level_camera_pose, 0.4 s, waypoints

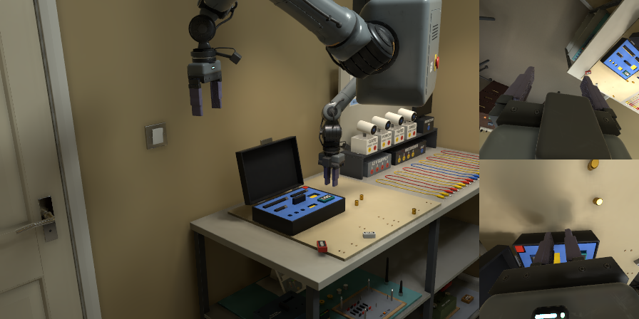R 342 699 1912, 0 100 0, 76 0 -65, 24. L -99 258 1334, 0 100 0, 44 0 90, 94. Base. Camera 803, -1 29 96, 100 4 0
R586675728500600500576500435024 L475564584500600500544500590094 B500500500

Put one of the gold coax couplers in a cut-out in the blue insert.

R618681733500600500583500445029
